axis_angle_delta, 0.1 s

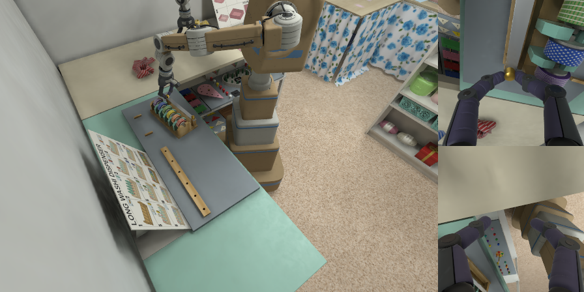R 385 -242 989, -1 0 -100, -97 -25 0, 57, tips 0 -37 146, 0 37 146. L 505 77 887, 15 -11 -98, 62 78 0, 11, tips 0 12 146, 0 -15 147. Base. Camera 306 1026 1675, -5 -60 -80, -100 7 0

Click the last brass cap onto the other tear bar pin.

right position: 0.0 0.0 0.0; rotation: -0.99 0.12 0.04 0.1; gripper: 5.8; thumb: 0.0 0.0 0.0; index: 0.0 0.0 0.0
left position: 0.0 0.0 0.0; rotation: 0.88 0.41 -0.23 0.1; gripper: 1.6; thumb: 0.0 0.4 0.0; index: 0.0 -0.3 0.0
base: 0.0 0.0 0.0
